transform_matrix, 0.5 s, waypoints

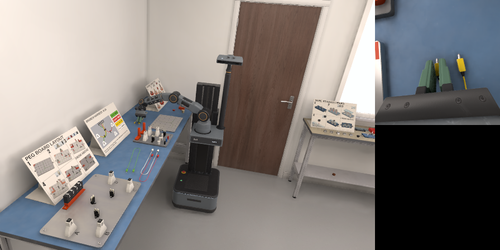R 101 -606 24, 65 1 -76, 0 -100 -1, 10. Base. Camera 2185 116 987, -91 -11 -41, -15 99 7
matrix: 0.761 -0.004 0.648 0.101 -0.011 -1.000 0.006 -0.606 0.648 -0.012 -0.761 0.024; gripper: 0.010
base: 0.000 0.000 0.000

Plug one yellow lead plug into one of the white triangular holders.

matrix: 0.776 -0.249 0.579 0.100 -0.136 -0.963 -0.232 -0.580 0.616 0.101 -0.781 0.210; gripper: 0.000
base: 0.000 0.000 0.001
